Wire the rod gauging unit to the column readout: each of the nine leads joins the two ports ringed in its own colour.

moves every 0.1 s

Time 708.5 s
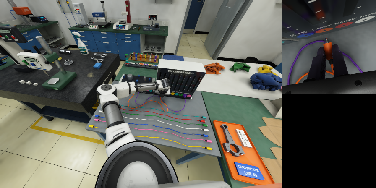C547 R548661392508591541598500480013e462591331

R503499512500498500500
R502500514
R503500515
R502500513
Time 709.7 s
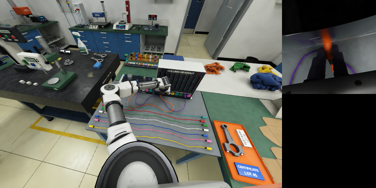C547 R549660397508591541598500481013e464592332

hold
hold
hold
hold
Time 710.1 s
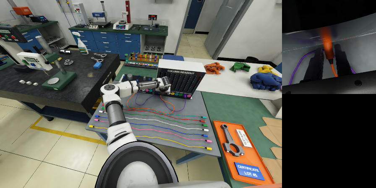C547 R549660397508591541598500481023e464592332

hold
hold
hold
R499492494500502500500e496492499
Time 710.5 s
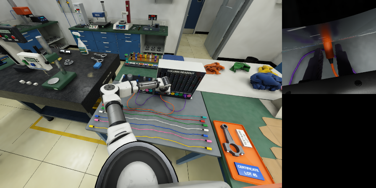C547 R549660396508591541598500481023e464592332

R499483488500505500500
R502473479500509500500
R508469472500513500500
R518476472500517500500e494485498
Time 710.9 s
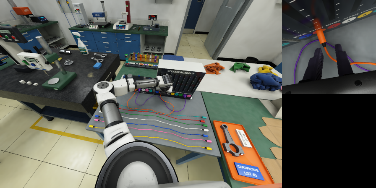C547 R552649386514591540594500466023e459587330

R528488475499519500500e505492503
R535497477499519500500e514499507
R537501478500519500500e517502508
R537502478500519500500e517501508
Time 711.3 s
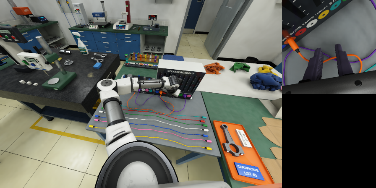C547 R566648376525591534581500441023e463585332

R537501478500519500500e518501508
R537501478500519500500e520503508
R537501479500519500500e522503508
R537501478500519499500e523502507
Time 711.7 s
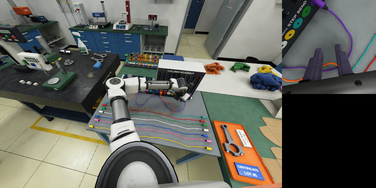C547 R582648367533591526561500421023e472585336

R537501478500518499500e523503507
R536501478500518500500e526503507
R537501478500519500500e527503506
R536500478500519500500e529501506
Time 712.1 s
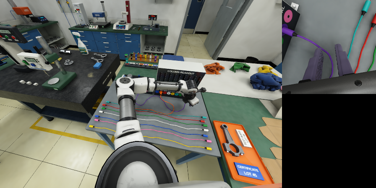C547 R598649357539591516536500407023e483587339

R536501478500519500500e528503504
R536501478500519499500e529505503
R536502478500519499500
R534511479500519500500
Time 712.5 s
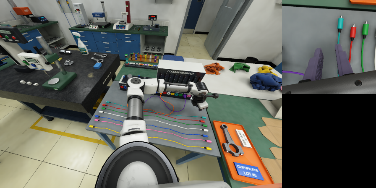C547 R611650349542591505512500401023e496589341

R533517483500518500500
R528524488500516500500
R522528492500513500500e524516497
R514524496500509500500e516513497
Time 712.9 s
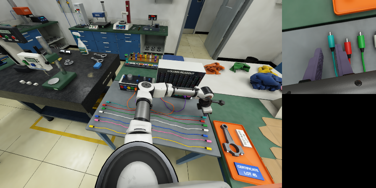C547 R623659343542591495488500401023e508595340

R509515498500505500500e511507498
R504506499
R501502499500501500500
hold
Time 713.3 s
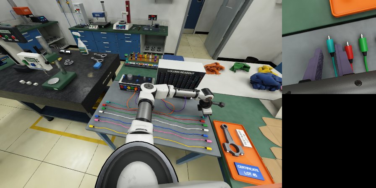C547 R626662342541591493483500401023e511597339

hold
R502505499
R503511498500501500500
R504517498500502500500
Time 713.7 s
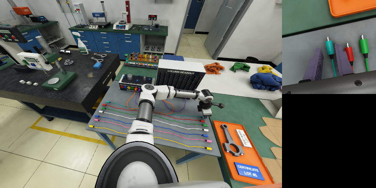C547 R627666342541591492482500402023e512598339

R504518499500502499500
R503515498
R501510499
R500505500
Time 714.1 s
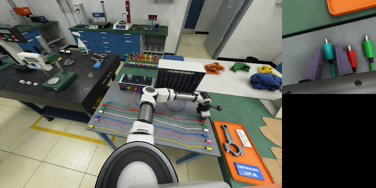C547 R628671341542590492481500402023e514602338

hold
R500501500500500500476
hold
hold
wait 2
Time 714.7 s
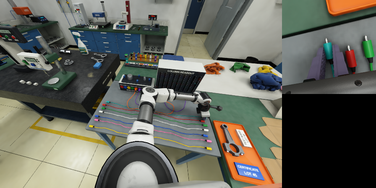C547 R628671341542590491481500402014e514602338

hold
hold
hold
R501491504500497500500
R502480508500493500500e499486503
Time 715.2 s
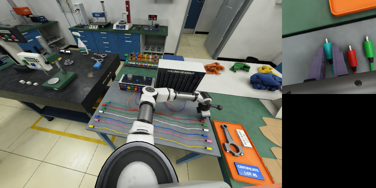C547 R628669342542590493484500401013e513602338

R502465514500488500500e500476505
R501457519500484501500e499473505
R498462523500482501500e498476504
R493473526500481500500
